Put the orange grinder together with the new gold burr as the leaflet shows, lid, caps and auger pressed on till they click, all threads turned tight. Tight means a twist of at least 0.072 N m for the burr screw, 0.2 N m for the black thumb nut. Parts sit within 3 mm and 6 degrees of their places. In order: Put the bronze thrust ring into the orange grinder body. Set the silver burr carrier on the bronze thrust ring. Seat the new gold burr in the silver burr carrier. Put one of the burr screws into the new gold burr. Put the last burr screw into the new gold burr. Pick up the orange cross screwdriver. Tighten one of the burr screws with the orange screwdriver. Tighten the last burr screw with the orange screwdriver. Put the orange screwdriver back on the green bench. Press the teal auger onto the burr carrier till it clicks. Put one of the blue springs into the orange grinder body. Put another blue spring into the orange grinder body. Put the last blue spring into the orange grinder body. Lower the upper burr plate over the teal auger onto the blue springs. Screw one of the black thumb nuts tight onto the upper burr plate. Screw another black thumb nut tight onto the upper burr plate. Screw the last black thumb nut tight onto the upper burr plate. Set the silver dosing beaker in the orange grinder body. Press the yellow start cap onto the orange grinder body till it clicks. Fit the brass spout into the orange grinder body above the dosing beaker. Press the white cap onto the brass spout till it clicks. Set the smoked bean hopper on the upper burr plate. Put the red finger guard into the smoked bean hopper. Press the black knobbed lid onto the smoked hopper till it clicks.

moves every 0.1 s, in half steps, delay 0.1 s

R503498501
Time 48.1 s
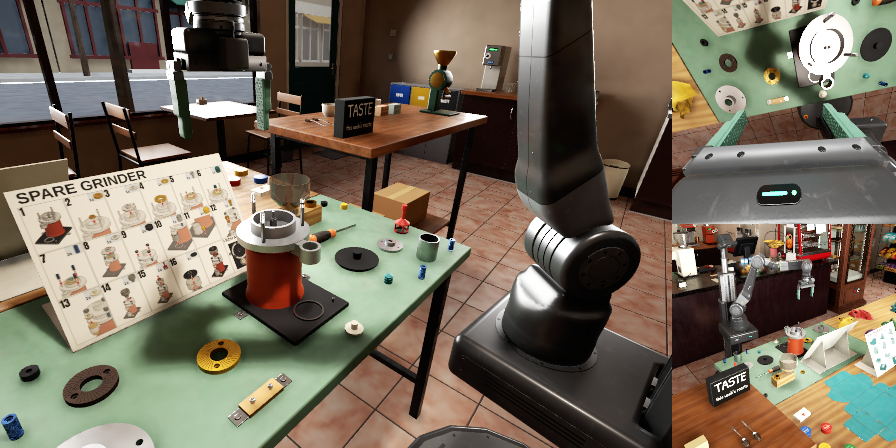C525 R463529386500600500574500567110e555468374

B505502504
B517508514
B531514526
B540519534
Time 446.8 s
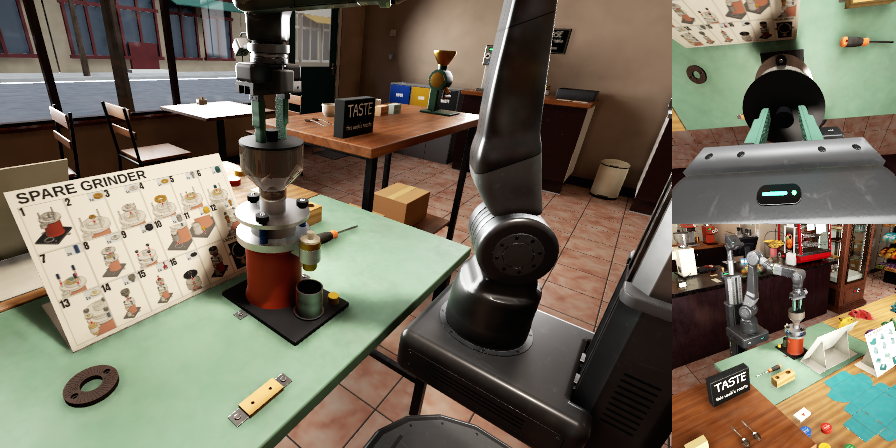C525 R473539422500600500565500576040e556460388

R501458497
R500446494
R488448473
R471456438
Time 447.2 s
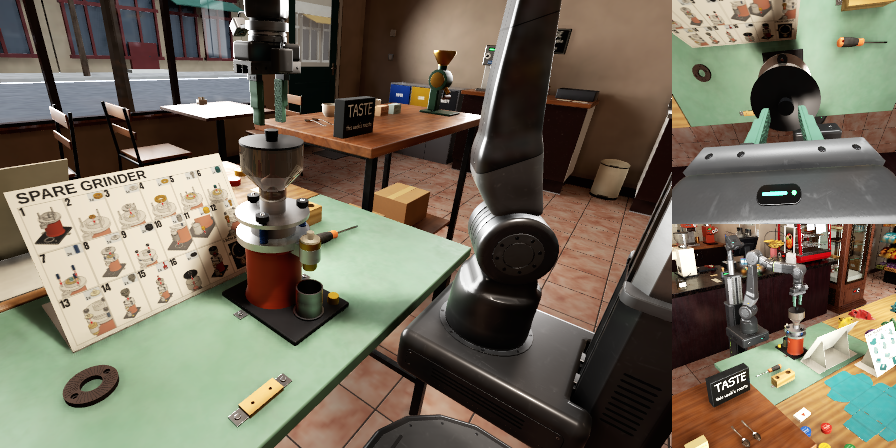C525 R473529421500600500565500576040e558459388

R458466411
R454472400
R454480400
R455488404
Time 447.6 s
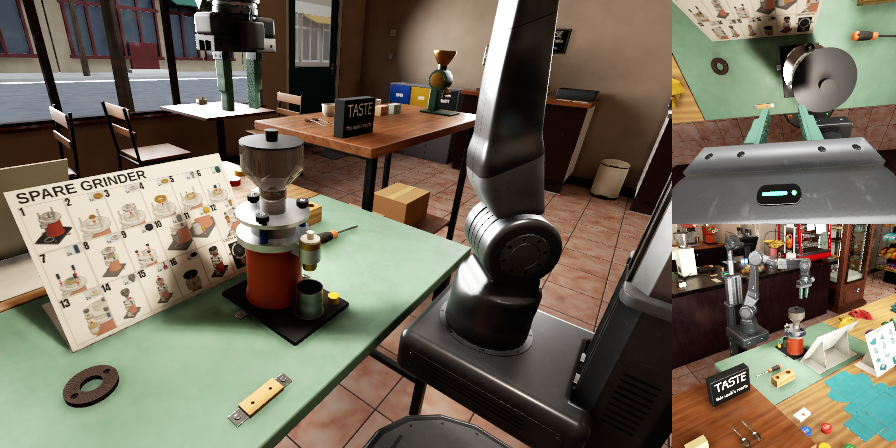C525 R463522401501600501564499576040e554460385

R463498420
R474508443
R486510469
R496504489
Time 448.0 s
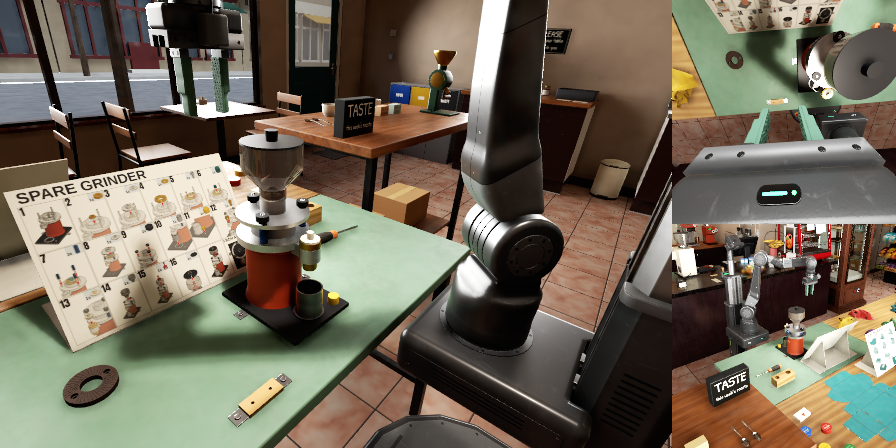C525 R455523385501600501565499576040e547462380

hold
hold
hold
hold
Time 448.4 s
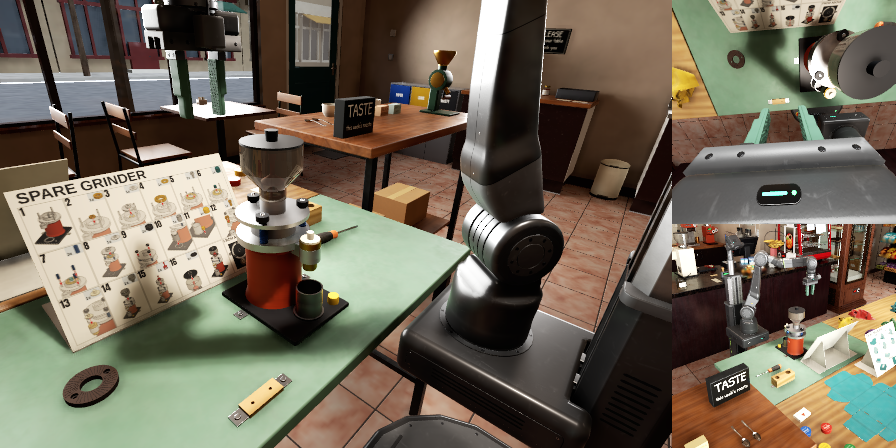C525 R455523385501600500565499576040e547462380

hold
hold
hold
hold
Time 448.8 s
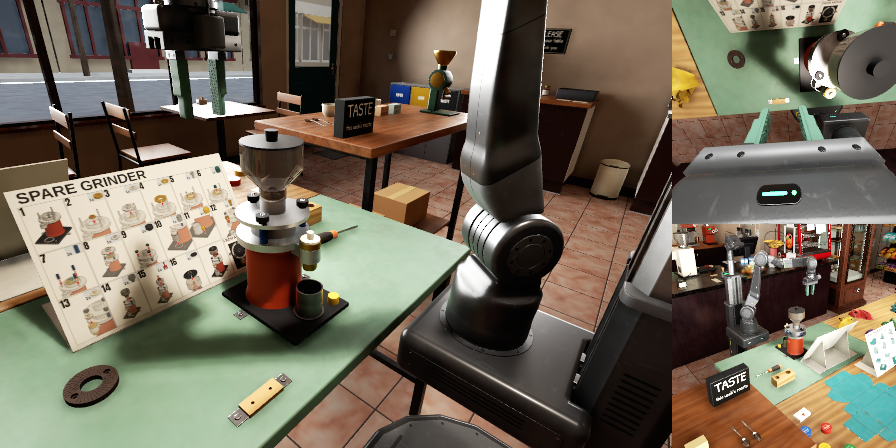C525 R455523385501600500565499576040e547462380

hold
hold
hold
hold
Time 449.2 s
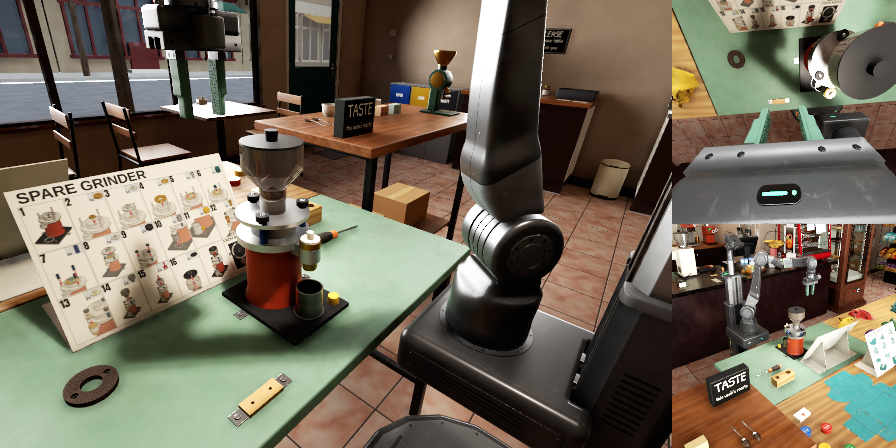C525 R455523385501600500565499576040e547462380

done
